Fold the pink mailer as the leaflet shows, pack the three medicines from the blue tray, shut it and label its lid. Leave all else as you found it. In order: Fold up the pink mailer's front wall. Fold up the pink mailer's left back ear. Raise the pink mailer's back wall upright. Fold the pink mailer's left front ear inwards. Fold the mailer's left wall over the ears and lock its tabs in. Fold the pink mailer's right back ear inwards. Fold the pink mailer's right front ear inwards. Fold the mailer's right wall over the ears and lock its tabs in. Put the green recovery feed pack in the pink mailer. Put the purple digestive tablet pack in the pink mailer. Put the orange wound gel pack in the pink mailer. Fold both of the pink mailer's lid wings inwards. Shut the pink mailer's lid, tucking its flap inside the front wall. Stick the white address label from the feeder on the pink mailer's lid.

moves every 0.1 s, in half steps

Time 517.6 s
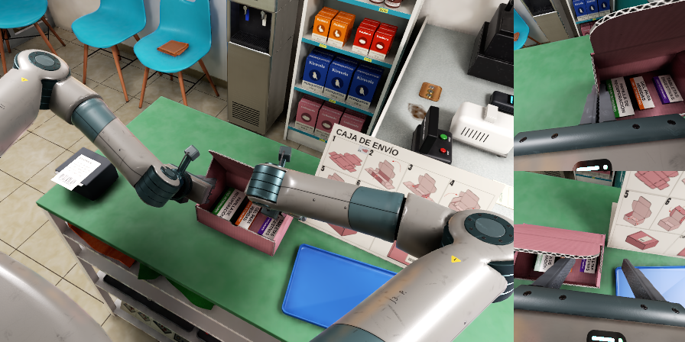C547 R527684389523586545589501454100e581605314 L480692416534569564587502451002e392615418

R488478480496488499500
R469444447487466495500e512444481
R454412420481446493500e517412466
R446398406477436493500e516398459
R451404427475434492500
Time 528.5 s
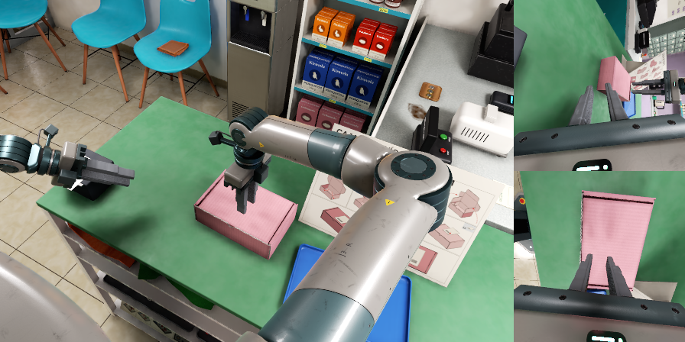C547 R504690395500600500559500581030e561599336 L424686411585549520550413501026e298609373

R512492513502548501500 L367480478491472469500e434464388
R512492513502548501500 L368480481495472470500e444462397
R512492513500548500500 L370486482496472473500e458468411
R512490513500548500500 L375492486499474476500e469472426
R510490513500548500500 L375508496502474479500e481484450
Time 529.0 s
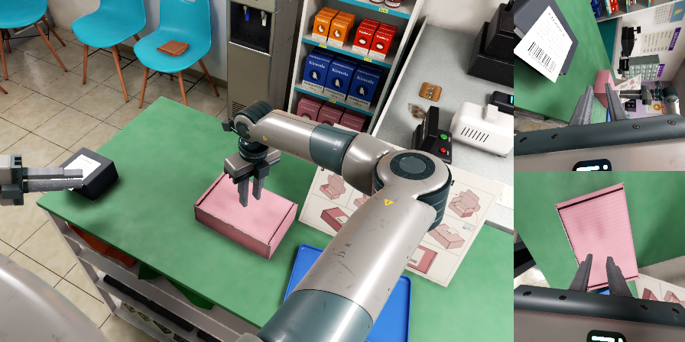C547 R506688398500600500584500555030e561599336 L395683407588531537528405513026e286601350

R512490513500548500500 L374526509505476482500e492494477
R511490515500548500500 L378548521508478486500e510504523
R511492515500548500500 L387562531513484490500e524520559
R511492515500548500500 L421554527510488495500e523524563
R512492513500548500500 L459530516507494498500e515518540
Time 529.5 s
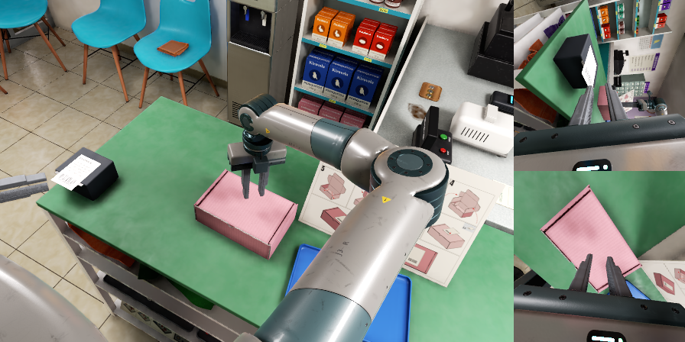C547 R508687402500600500598500521030e560598337 L369693412584519551516402511026e287602353

R513490511500548500500 Le506510517
R513490510502548501500
R512490509502548501500
R512490513500548500500
R511490515500548500500e487492510
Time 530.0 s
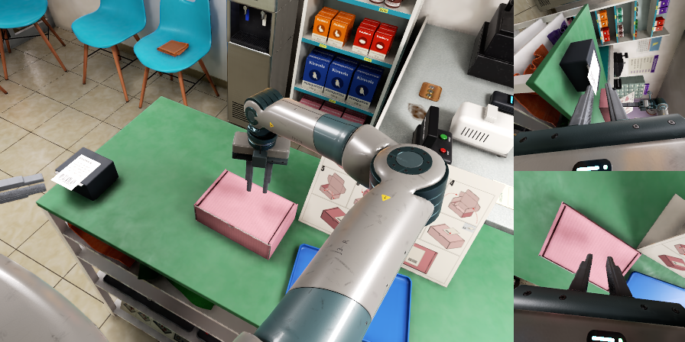C547 R511685405500600500599501484030e559597337 L368694413583519552516402510026e288603355

R511492515500548500500
R510490513500550500500
R511490511500548500500 L501498496
R510492508500536500500
hold
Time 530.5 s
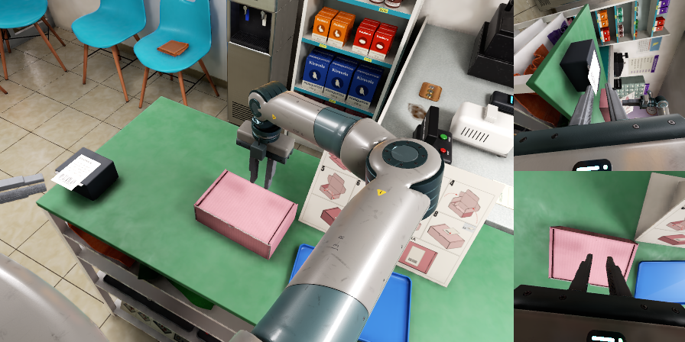C547 R513683409500600500587500451030e558595338 L368694413583519552516402510026e288603355

hold
hold
hold
hold
L517518507
L533536515500502500500
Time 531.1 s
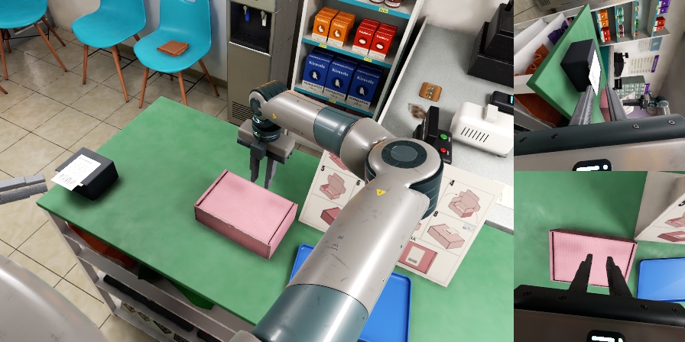C547 R513683409500600500586500449030e558595338 L369696413584519552516402510026e288603356

L543538523
L541524522
L534510517
L526502510
hold
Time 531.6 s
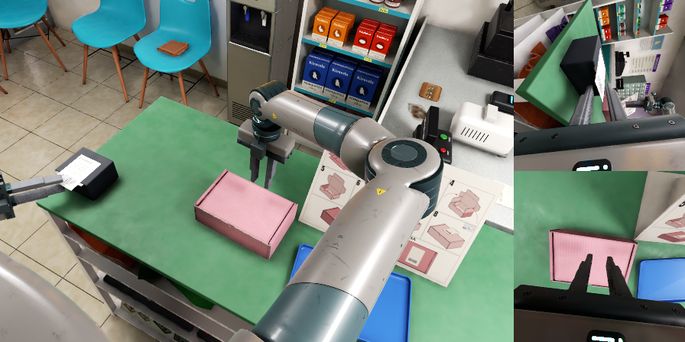C547 R513683409500600500586500449030e558595338 L377700418584519551516402510026e292609364

L506498500
hold
hold
hold
L501496498500500500474
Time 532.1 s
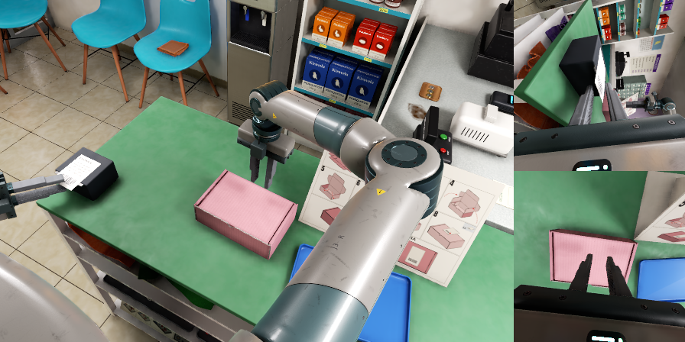C547 R513683409500600500586500449030e558595338 L377700418584519551516402510025e293610364

hold
hold
hold
L500502496
L496478494
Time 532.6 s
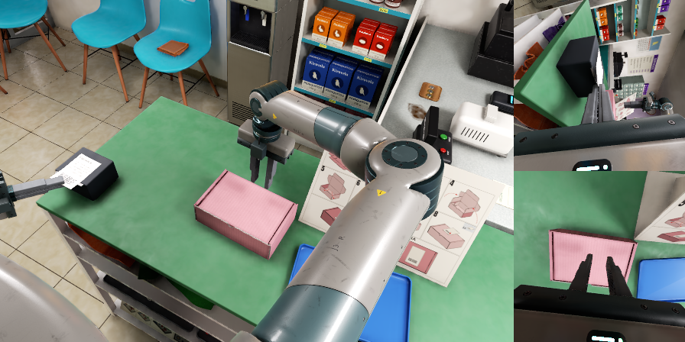C547 R513683409500600500586500449030e558596338 L377699418584517551514401509000e293609364

L495450490
L516432487
L545438483
L589458481
L621476481
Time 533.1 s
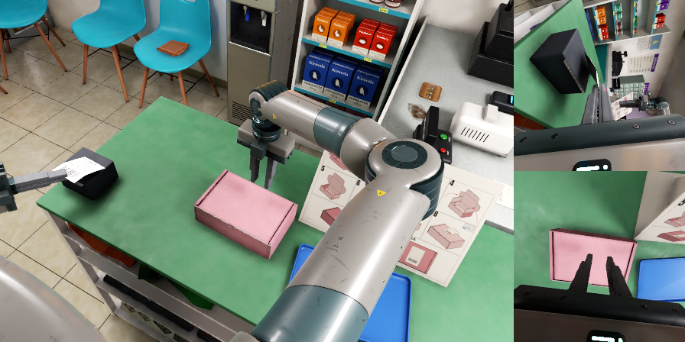C547 R513683409500600500586500449030e558595338 L383689416584519551516402510000e289604357

L644488479500502500500
L648492478
L649492476
L648490474500502500500
L648490474
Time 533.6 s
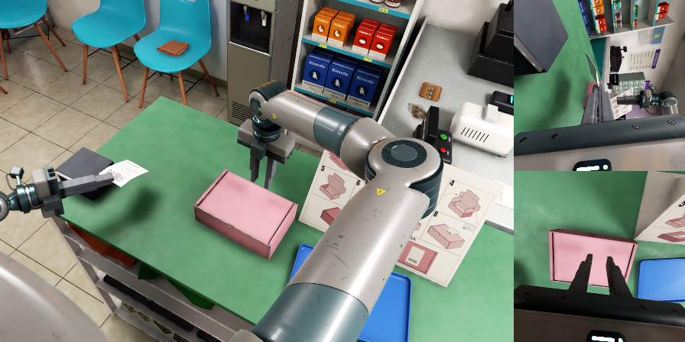C547 R513683409500600500586500449030e558595338 L418687412584519550516402510000e298614372

L649492476500502500500
L649492476
L649492476500502500500
L647492476e620566588
L646492477502502501500e632558586
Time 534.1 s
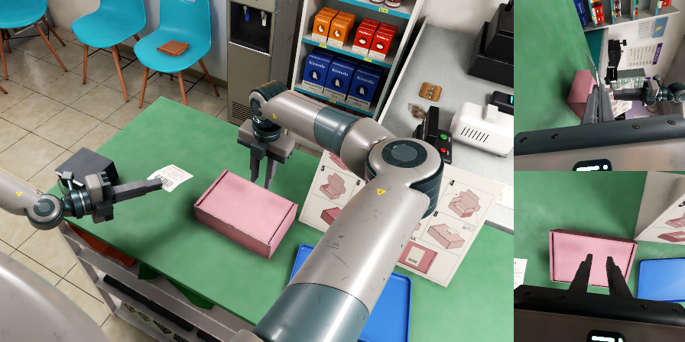C547 R513683409500600500586500449030e558595338 L451685407585518549515402510000e319630391

L647490476e642552581
L647490476499502502500e649548569
L646494471499502502500e654546558
L644498466e656546546
L640504454e657552531
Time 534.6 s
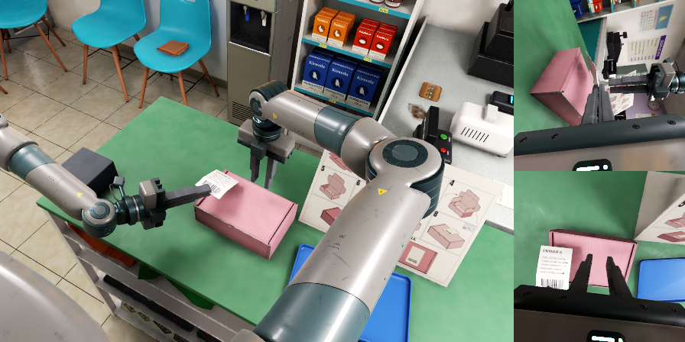C547 R513683409500600500586500449030e558595338 L483684402586519548516402510000e351641406

R500502496 L631510444e654556517
R501524496 L611522440e634556503
R501550498 L585532447e606550492
R501564498 L551544464
R500560500 L521548480
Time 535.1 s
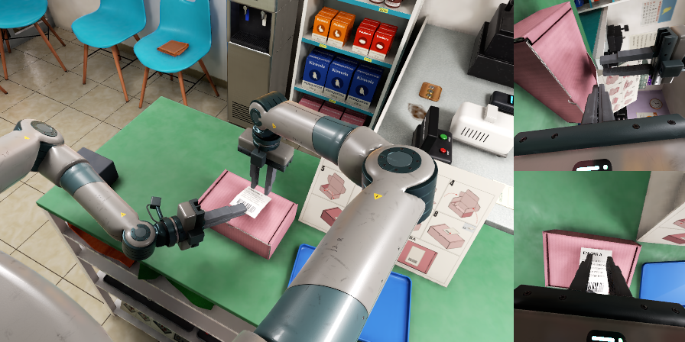C547 R514690409500600500586500449030e557599339 L502690392586519548516402510000e378653406

R498552499 L502538490
R498542499
R499536497
R501528496
R501518496
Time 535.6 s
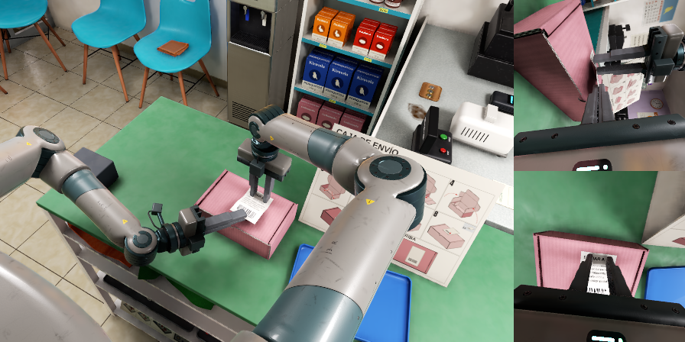C547 R513700409499600500586501449030e556605340 L503695391586519548516402510000e379656404

hold
hold
L501500498502502501512
R501512496
hold
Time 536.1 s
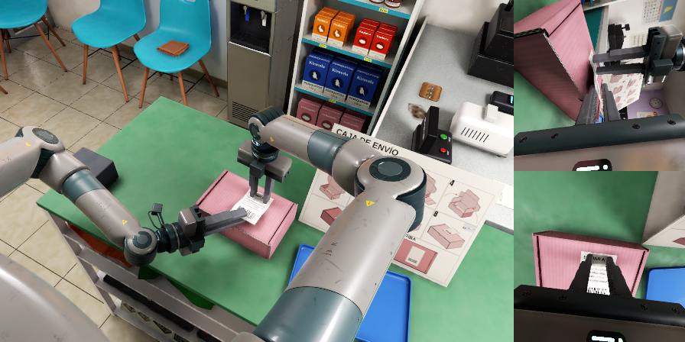C547 R513700409500600501586501449030e556606340 L503695391586518548516402509012e379656404

hold
R499508497500500500500 L497496497
L477492487
L454488474e468498498
L442486467e461500496
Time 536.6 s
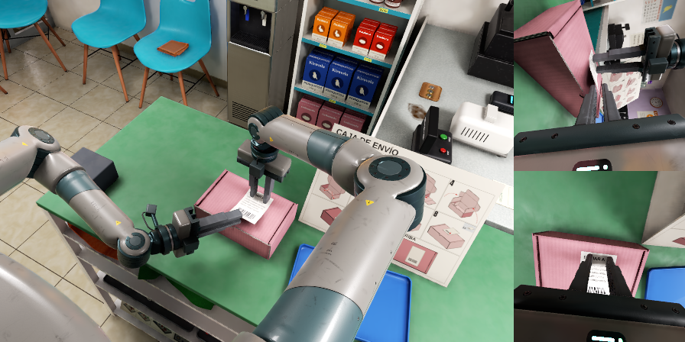C547 R513700409500600501586500449030e556606340 L498694388586519548516402509012e376656404

R501506498 L444484467e464500494
R501492498 L455472461e474502494
R497476490 L462458453e484502496
R480474462 L467446446e491504495
R461482434 L470446445e500504496
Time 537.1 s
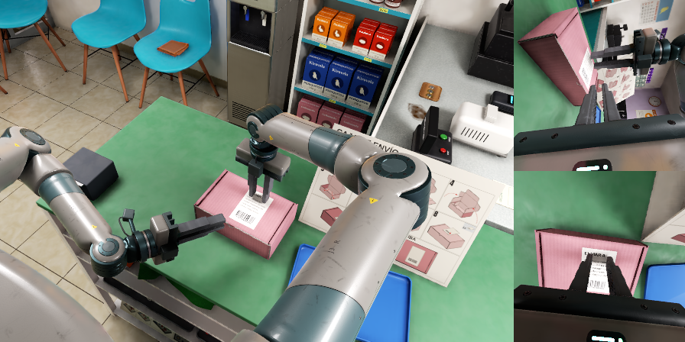C547 R513698408500600500586500449030e557604339 L489687381586519548516402509012e370657403

R464508437 L477460459
R480526462
R494528487
hold
R500490500
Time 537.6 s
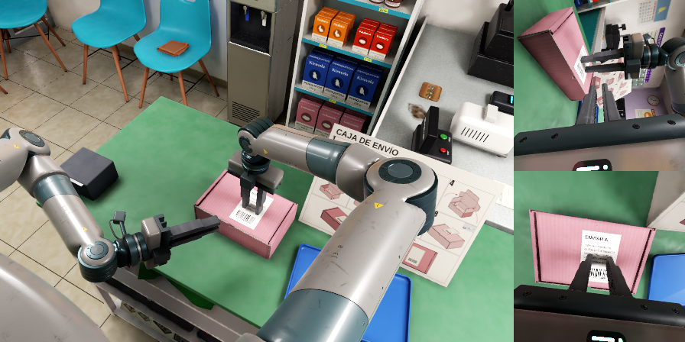C547 R508700400500600501586500449030e559604337 L487682376586519548516402509012e370657403

R496474494
R480472464e510476491
R463482434e513480490
R464510437e507498494
R480528464
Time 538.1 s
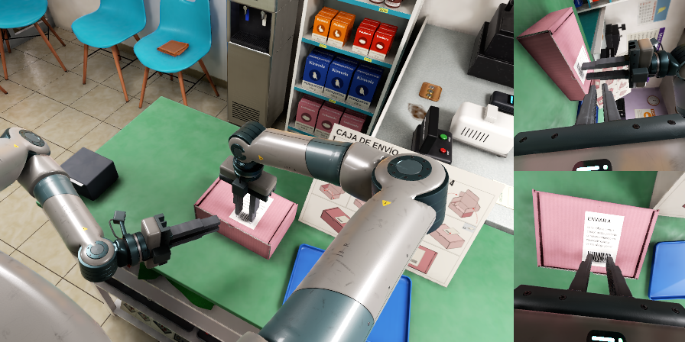C547 R503698391500600501586500449030e561601336 L487682376586519548516402509012e370657403

R494530487
R498514499
R501488498 L501498498
R501472498
R501470498
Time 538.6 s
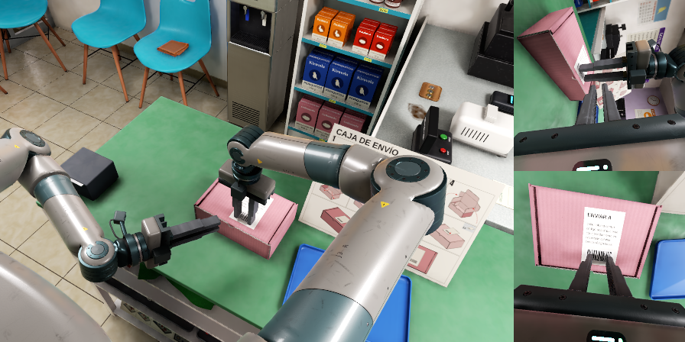C547 R503699391500600500586500449030e561602336 L487683376586519548516402509012e370657403

R499480497
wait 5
R501498498
hold
R500498500
hold
hold
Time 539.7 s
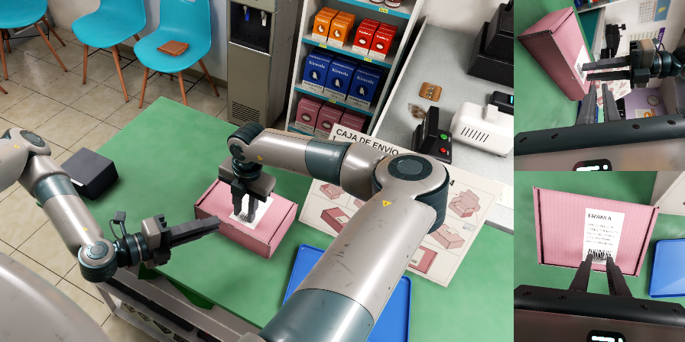C547 R503697391500600500586500449030e561600336 L487682376586519548516402509012e370657403

hold
R505456481500500500540 L474474511500500500540
R508412462 L454454525500500500540
R513376451 L455456523500498500540
R510376448 L475474510500500500515
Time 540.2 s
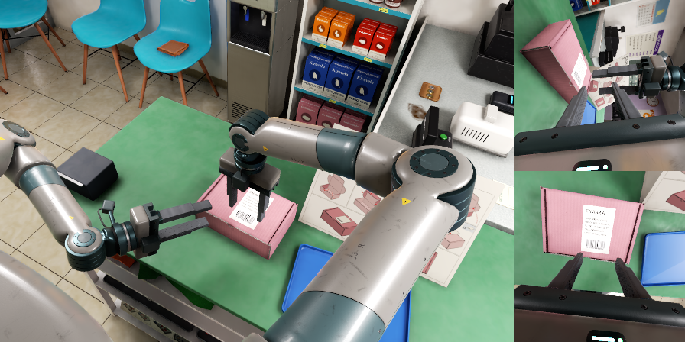C547 R504683386500600501586501449070e565593332 L480677379586519548516402510052e363652404

R508414462e520446471
R505456481e507472488
Re501492498
hold
hold
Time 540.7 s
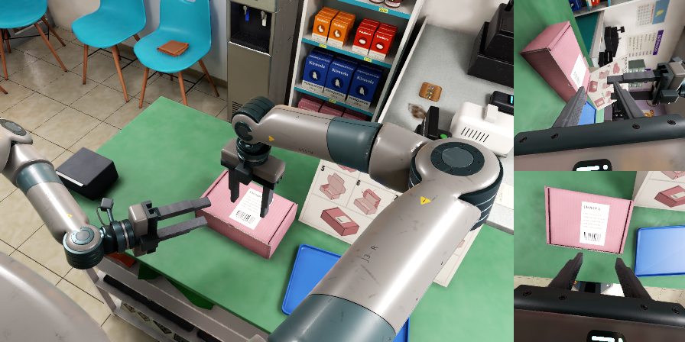C547 R505675383500600500586501449070e567586328 L480676380586519548516402509060e361651404

hold
hold
hold
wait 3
L499500497
hold
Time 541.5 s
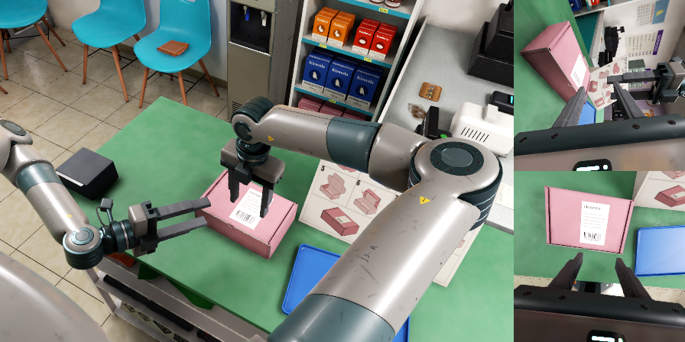C547 R505675383500600500586500449070e567586328 L480676380586519548516402509060e361651404

hold
hold
L501498498
hold
hold
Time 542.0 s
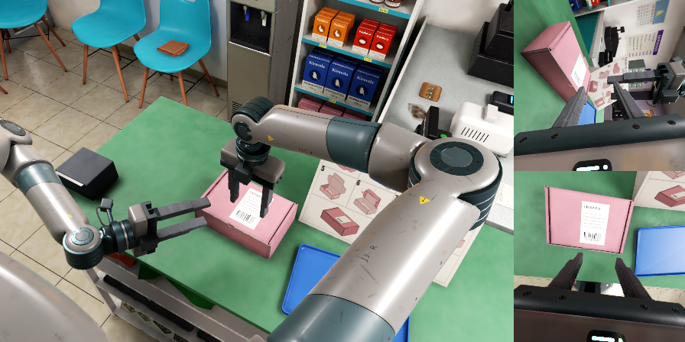C547 R505675383500600500586500449070e567586328 L480676380586519548516402509060e361651404

hold
hold
hold
hold
hold
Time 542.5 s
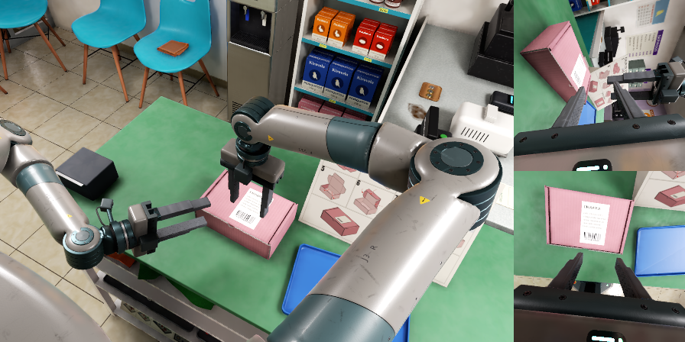C547 R505675383500600500586500449070e567586328 L480676380586519548516402509060e361651404

done
